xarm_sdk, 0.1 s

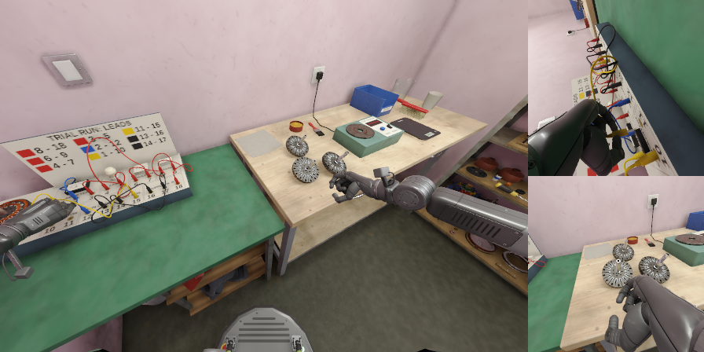R 459 -229 990, 2 67 -74, 100 -3 0, 12, tips 17 28 106, 18 66 108, 6 43 74, -10 40 66, -22 39 60. L 414 694 960, 66 62 -43, -69 73 -1, 1, tips 17 -34 107, 19 -56 108, 7 -45 63, -10 -43 56, -22 -42 51. Base. Head 0 45. Camera 73 1 1460, 70 0 -71, 0 -100 0
right.set_servo_cartesian([459.3, -228.6, 989.9, 179.7, -42.3, 88.5])
right.set_gripper_position(105)
right.move_thumb(17.2, 27.8, 106.3)
right.move_index(17.6, 65.9, 107.7)
right.move_middle(6.2, 43.4, 74.2)
right.move_ring(-10.0, 40.2, 66.2)
right.move_little(-21.6, 39.3, 59.6)
left.set_servo_cartesian([414.1, 693.8, 959.7, -179.2, 64.7, -136.0])
left.set_gripper_position(9)
left.move_thumb(17.1, -34.4, 106.6)
left.move_index(18.6, -55.8, 108.1)
left.move_middle(6.6, -45.0, 62.9)
left.move_ring(-10.1, -42.9, 55.8)
left.move_little(-21.9, -41.8, 51.1)
base.move(0.0, 0.0, 0.0)
head.move(0.0, 44.9)

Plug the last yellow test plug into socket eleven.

right.set_servo_cartesian([459.3, -228.7, 990.0, 179.7, -42.4, 88.5])
right.set_gripper_position(104)
right.move_thumb(17.2, 27.7, 106.3)
right.move_index(17.0, 66.2, 107.6)
right.move_middle(5.5, 43.5, 74.4)
right.move_ring(-9.8, 40.3, 66.7)
right.move_little(-21.2, 39.3, 59.0)
left.set_servo_cartesian([414.2, 693.7, 954.6, -179.8, 64.8, -136.6])
left.set_gripper_position(0)
left.move_thumb(18.1, -39.7, 104.4)
left.move_index(19.6, -50.8, 106.1)
left.move_middle(6.7, -44.3, 63.2)
left.move_ring(-10.7, -42.4, 56.1)
left.move_little(-21.2, -40.9, 51.9)
head.move(-0.1, 44.9)
